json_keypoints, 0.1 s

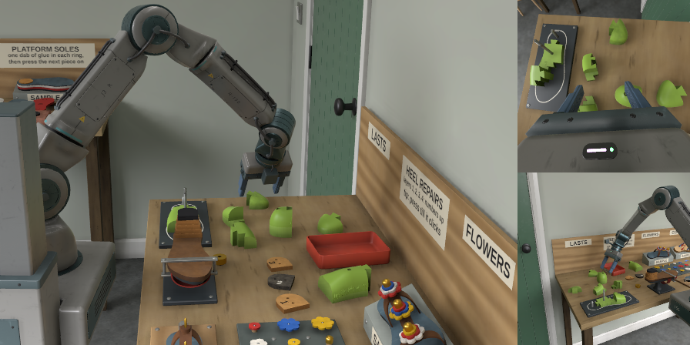R 390 -440 117, 53 16 -83, 29 -96 -1, 77. Base. Camera -1253 -422 709, 95 -1 -32, 0 -100 2
{"arm": {"points": [326.3, -460.3, 217.1, 376.0, -394.1, 117.6, 404.1, -486.9, 117.1]}, "base": [0.0, 0.0, 0.000]}

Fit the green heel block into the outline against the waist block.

{"arm": {"points": [309.7, -481.9, 205.2, 386.4, -427.3, 116.4, 394.2, -523.9, 116.7]}, "base": [0.1, 0.0, 0.000]}
